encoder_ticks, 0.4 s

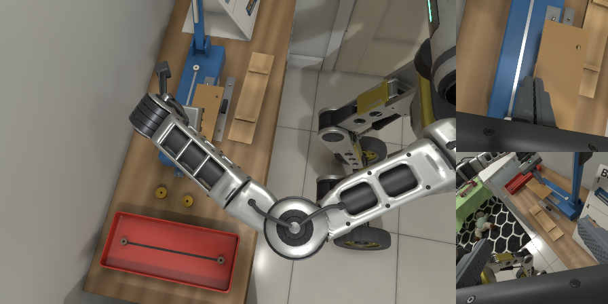R joints -22 78 68 114 -41 89 -15, 303 -308 406, 33 79 -52, 83 -50 -23, 110. L joints 75 33 -76 72 -79 77 -60, 534 111 108, -4 -48 -88, -100 9 0, 1. Torso joints 374. Base. Camera 351 489 847, 10 -38 -92, -99 -11 -6
1802,2939,2820,3344,1582,3060,1872,110,2906,2427,1185,2872,1150,2925,1364,1,374,0,0,2048

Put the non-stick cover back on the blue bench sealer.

1802,2939,2820,3345,1583,3059,1873,110,2913,2288,1175,2709,1134,2910,1333,1,374,0,0,2048
